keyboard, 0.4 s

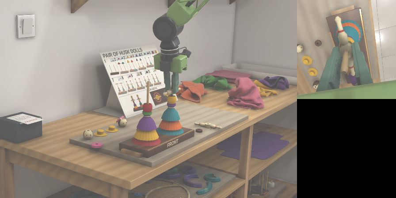R 98 401 1726, 10 98 14, 82 0 -58, 21. Camera 1389, 1 24 97, 100 -3 0

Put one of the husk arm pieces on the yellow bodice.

> f9 x7
